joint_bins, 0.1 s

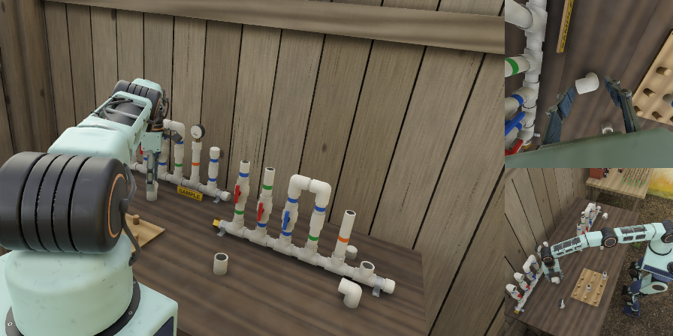R joints -32 80 12 24 -11 77 92, 612 397 66, -2 0 -100, -83 -56 1, 71. Torso joints 395. Base. Camera -177 -302 564, 85 36 -37, 43 -89 12

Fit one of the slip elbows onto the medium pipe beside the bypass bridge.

128 131 128 124 128 128 128 131 128 128 128 128
